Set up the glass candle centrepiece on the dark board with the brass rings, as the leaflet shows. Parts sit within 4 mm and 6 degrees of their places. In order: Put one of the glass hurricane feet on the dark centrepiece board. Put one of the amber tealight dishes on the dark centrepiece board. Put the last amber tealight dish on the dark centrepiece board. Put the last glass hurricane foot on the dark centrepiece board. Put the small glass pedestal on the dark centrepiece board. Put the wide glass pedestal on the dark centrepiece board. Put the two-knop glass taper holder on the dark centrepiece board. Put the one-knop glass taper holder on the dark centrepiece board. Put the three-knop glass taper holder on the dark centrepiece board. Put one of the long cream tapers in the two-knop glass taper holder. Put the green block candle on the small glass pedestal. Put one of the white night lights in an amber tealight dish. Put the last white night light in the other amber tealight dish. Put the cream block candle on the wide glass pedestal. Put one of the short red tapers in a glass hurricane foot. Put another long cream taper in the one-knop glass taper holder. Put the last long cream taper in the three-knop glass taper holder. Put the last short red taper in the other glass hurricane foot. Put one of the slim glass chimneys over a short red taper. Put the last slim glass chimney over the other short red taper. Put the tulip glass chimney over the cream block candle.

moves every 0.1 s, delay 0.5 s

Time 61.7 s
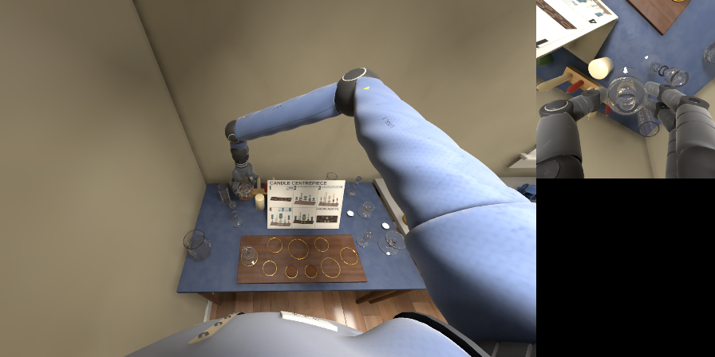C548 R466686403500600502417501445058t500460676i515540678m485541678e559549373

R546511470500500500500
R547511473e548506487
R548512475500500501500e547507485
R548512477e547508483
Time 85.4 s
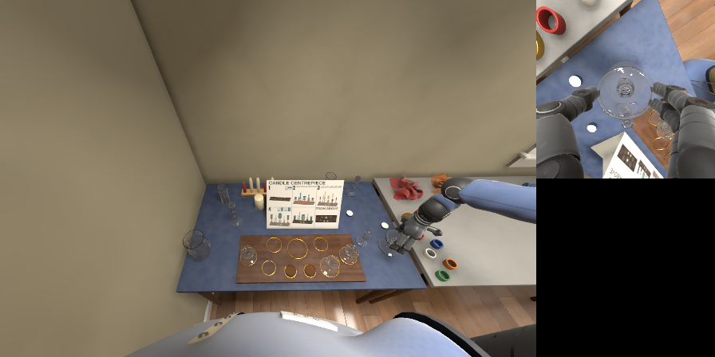C547 R647703339501600500441501419086t500444676i515552678m485553678e690559258

R443491510
R444493513
R444495513500500501500
R444497512501500502500e480502550
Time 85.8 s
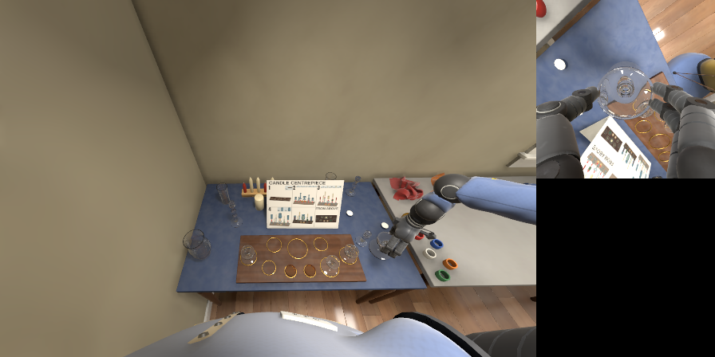C547 R628693333500600501441501419086t500444676i515552678m485553678e690557259

R444499510
R444501508
R443504507
R444509505501500501500e468512549
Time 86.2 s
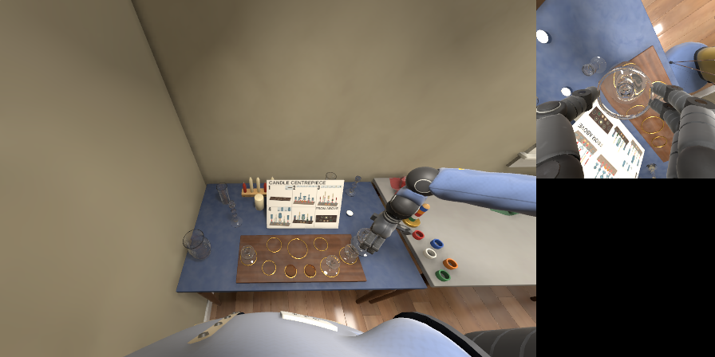C547 R605689336499600502441501419086t500444676i515552678m485553678e685558278

R445512504501500502500e466513545
R446515502e464517543
R446517502e463521541
R448520502e460522539
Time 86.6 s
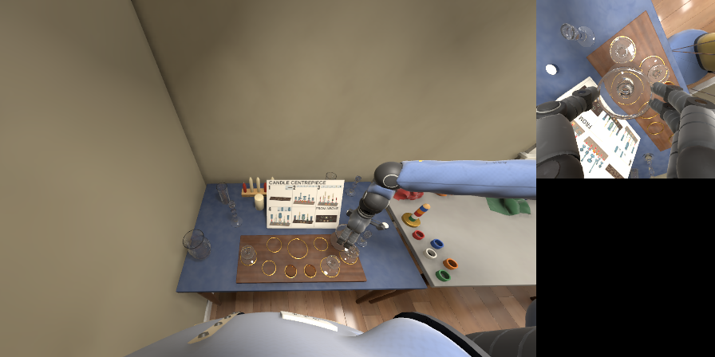C548 R582689341498600502441501420086t500444676i515552678m485553678e674559302

R451522502e460523534
R459524500e466523526
R468522500e475521517
R481517499e485516508
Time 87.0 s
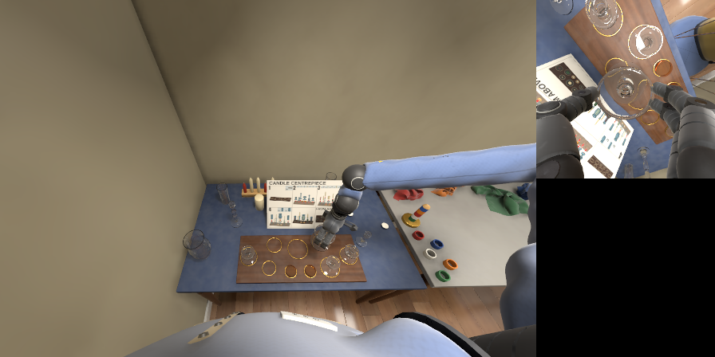C548 R559696343496600503441500419086t500444676i515552678m485553678e659566324

R490512499e495510502
R496506499
R498502499
R498500499
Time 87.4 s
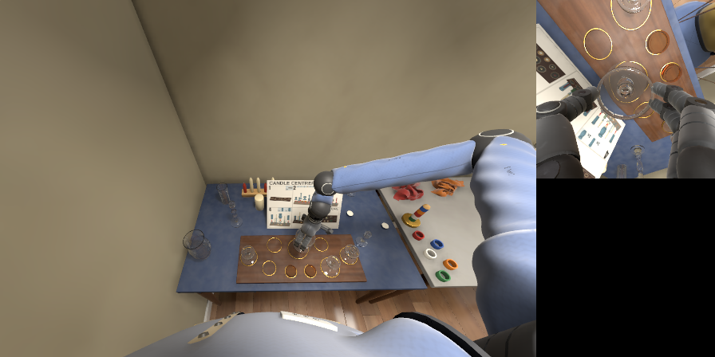C548 R539706344496600503441500419086t500444676i515552678m485553678e641575340

hold
R499498499
hold
hold
